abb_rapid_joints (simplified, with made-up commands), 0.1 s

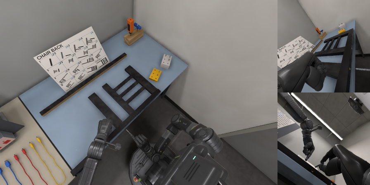R joints 32 20 -99 105 -106 -98 90, 344 -2 27, 100 0 0, 0 6 100, 0, tips 16 37 124, 17 54 126, 6 45 63, -10 43 56, -22 42 51. L joints 59 43 -55 117 60 -51 15, 489 45 62, 15 -31 -94, -62 71 -33, 0, tips 21 -44 80, 17 -48 125, 6 -43 75, -10 -40 66, -22 -39 60. Torso joints 201. Base. Camera 279 90 930, 26 -35 -90, -71 -70 7
T_ROB_R: MoveAbsJ [31.8,20.4,-99.2,104.9,-105.9,-97.9,90.1], v10, fine, tool0;
T_ROB_R: g_MoveTo 0.0;
T_ROB_R: Set_thumb [16.3,37.0,124.3];
T_ROB_R: Set_index [17.0,53.5,125.9];
T_ROB_R: Set_middle [6.3,44.6,63.0];
T_ROB_R: Set_ring [-9.9,43.0,56.1];
T_ROB_R: Set_little [-21.8,41.5,50.7];
T_ROB_L: MoveAbsJ [59.2,43.2,-54.6,116.8,59.7,-51.2,15.3], v10, fine, tool0;
T_ROB_L: g_MoveTo 0.0;
T_ROB_L: Set_thumb [20.8,-44.4,80.1];
T_ROB_L: Set_index [17.4,-48.2,124.6];
T_ROB_L: Set_middle [5.9,-43.4,74.8];
T_ROB_L: Set_ring [-10.1,-39.9,65.8];
T_ROB_L: Set_little [-22.2,-38.8,59.8];
Set_torso [201.3];
Set_base [0.0,0.0,0.0];

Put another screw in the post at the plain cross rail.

T_ROB_R: MoveAbsJ [31.3,20.0,-98.6,101.7,-105.6,-98.0,92.9], v150, fine, tool0;
T_ROB_R: g_MoveTo 0.6;
T_ROB_R: Set_thumb [18.2,46.8,121.2];
T_ROB_R: Set_index [18.4,43.8,122.3];
T_ROB_R: Set_middle [6.3,44.6,62.9];
T_ROB_R: Set_ring [-10.1,42.4,55.8];
T_ROB_R: Set_little [-21.3,41.1,51.2];
T_ROB_L: MoveAbsJ [59.0,43.2,-54.7,116.7,59.7,-51.1,15.2], v10, fine, tool0;
T_ROB_L: Set_thumb [20.7,-44.3,79.9];
T_ROB_L: Set_index [17.4,-48.0,125.0];
T_ROB_L: Set_middle [5.9,-43.0,74.4];
T_ROB_L: Set_ring [-10.2,-39.9,65.7];
T_ROB_L: Set_little [-22.1,-38.9,59.7];
Set_torso [202.2];
